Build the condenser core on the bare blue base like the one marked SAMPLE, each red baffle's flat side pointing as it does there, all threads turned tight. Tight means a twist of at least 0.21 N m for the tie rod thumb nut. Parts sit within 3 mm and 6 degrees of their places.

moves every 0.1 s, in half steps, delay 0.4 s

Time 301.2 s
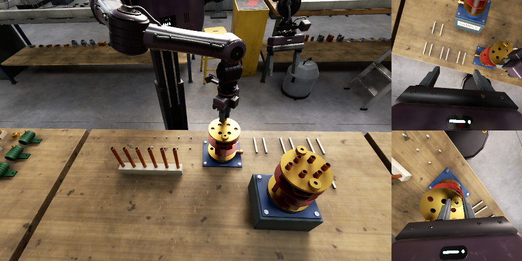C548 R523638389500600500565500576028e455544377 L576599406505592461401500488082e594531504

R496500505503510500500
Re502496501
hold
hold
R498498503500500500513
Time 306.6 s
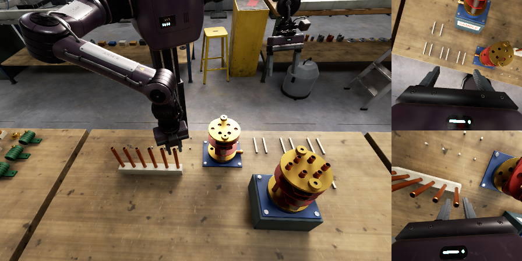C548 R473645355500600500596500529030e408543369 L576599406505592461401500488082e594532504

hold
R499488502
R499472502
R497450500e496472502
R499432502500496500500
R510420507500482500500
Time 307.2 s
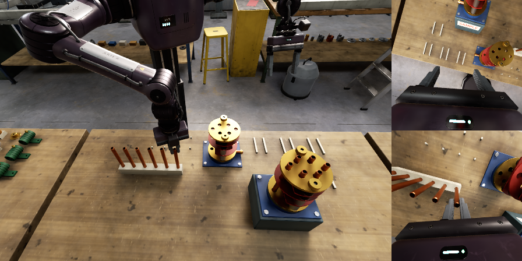C548 R473645355500600500596500529013e409543369 L576599406505592461401500488082e594532504

R520420510500468500500e510458503
R529430512500456500500e529444505
R535442514500446500500e536448505
R538448516500442500500e538456506
R538448516500444500500e540452511
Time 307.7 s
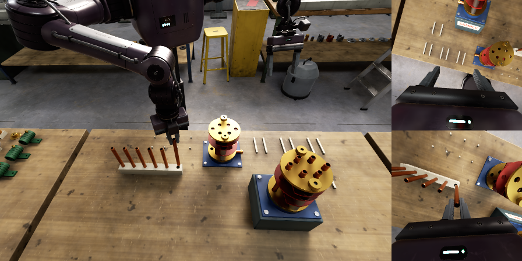C548 R475629356500600500593500537013e407535370 L576599406505592461401500488082e594532504

R535446514500444500500e542446515
R535446514500444500500e539454515
R535446514500444500500e535464514
R536446515498444499500e536468515
R536448515498444499500e535468517
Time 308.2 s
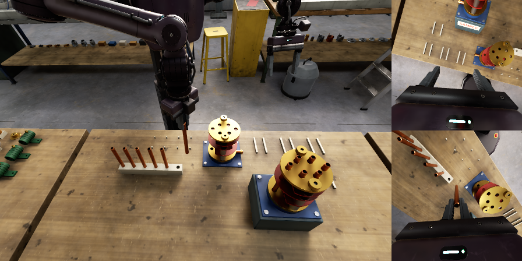C548 R485613359500600500562500578013e415521372 L576599406505592461401500488082e594532504

R536452515500442500500e538468519
R538456516500442500500e543472520
R542462517500444500500e544474521
R544468519501444498500
R547474518501444498500
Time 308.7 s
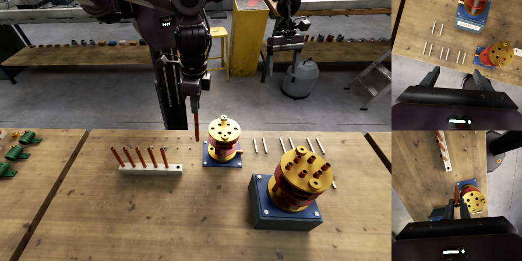C548 R496599363500600500513500599013e424510376 L576599406505592461401500488082e594532504

R548482519498444499500
R550488521498442499500
R554494522500442500500
R557498524500444500500
R557502524498444499500
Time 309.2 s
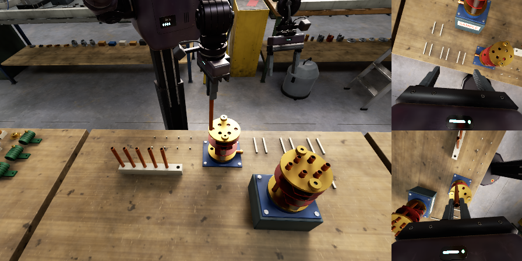C548 R509590368500600501459500591013e435503382 L576599406505592461401500488082e594532504

R556504523498444499500
R551514522500448500500
R544524519501456498500
R527534511500472497500
R508534503498488499500
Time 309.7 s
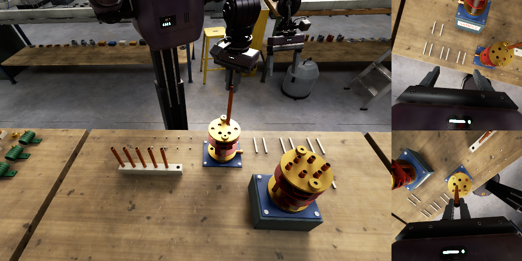C548 R525590373500600500418500557013e450502389 L576599406505592461401500488082e594532504

R496524502
R496510502
R496504502
hold
R496500502
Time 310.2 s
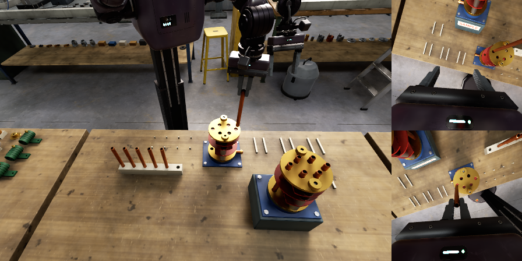C548 R534598376500600500405500531013e461506393 L576599406505592461401500488082e594531504

R496500502
R496500502
hold
hold
hold
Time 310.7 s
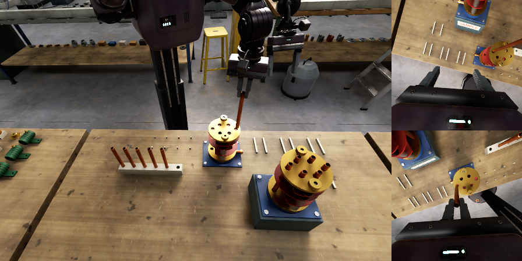C548 R534599376500600500405500531013e461507393 L576599406505592461401500488082e594531504

hold
R494502501502500501500
R492508501
R492512501
R494514501
R496512502
R496510502
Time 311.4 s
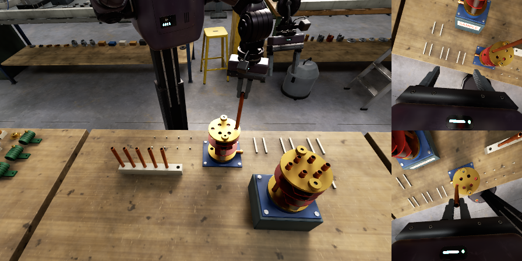C548 R534600376499600500405499532013e461507393 L576599406505592461401500488082e594531504

hold
hold
hold
hold
hold
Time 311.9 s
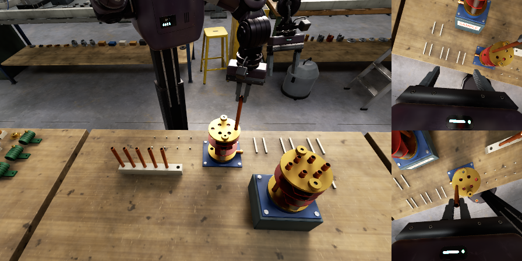C548 R534603376499600500405499532013e462509392 L576599406505592461401500488082e594531504

R494498501
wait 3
R496508502
R496518502
R496536502
R496550502
R496560502
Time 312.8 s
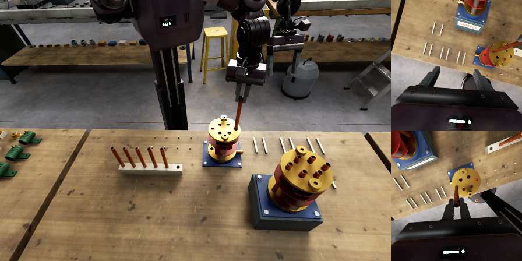C548 R534604376500600500405499532013e461509391 L576599406505592461401500488082e594531504

R496562502
R496560502
R496560502e515550491
R497560500e514562488
R496556502e512556491
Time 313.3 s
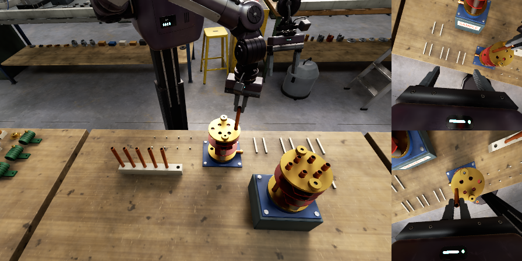C548 R533617376499600500405499532013e463515389 L576599406505592461401500488082e594531504

R496542502e510538497
R496530502e510532500
R496520502e507528500
R496514502500500500510e506528499
R496506502
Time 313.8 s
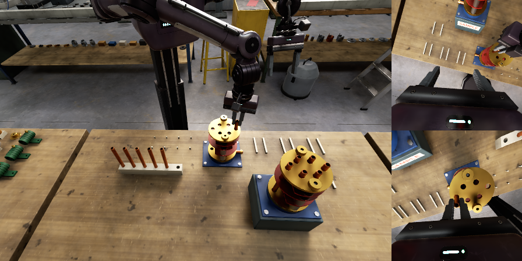C548 R533633376499600501405499532013e466529386 L576599406505592461401500488082e594532504

hold
hold
hold
hold
hold
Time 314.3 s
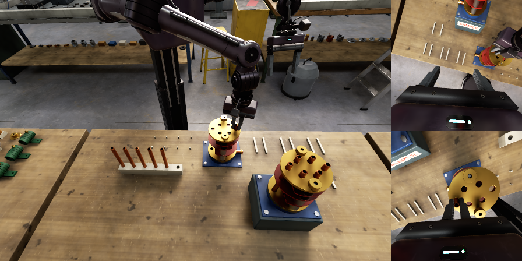C548 R533638376499600500405499532013e466535385 L576599406505592461401500488082e594531504

hold
R497488500
R494476501
R486462499
R474456495498500499507
R451466488498502499500
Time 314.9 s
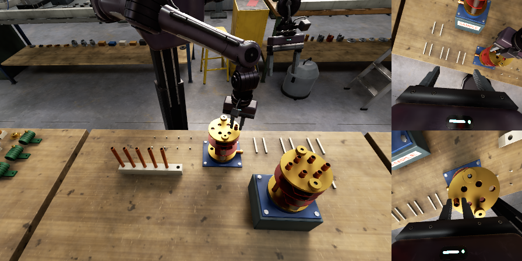C548 R533638376499600501405499532023e466535385 L576599406505592461401500488082e594531504

R426482481
R408492475501504498500
R398496472e419482468
R395498472500504500500e418480475
R397498473
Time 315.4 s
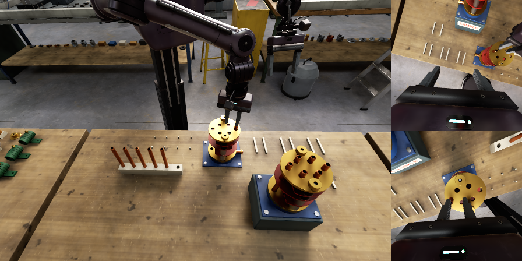C548 R526629374500600499405500532030e459528381 L576599407505592461401500488082e594531504

R397498473500504500500
R397500473
R398502472502502501500
R395508472502504501500e411514497
R400512473500504500500e413520501
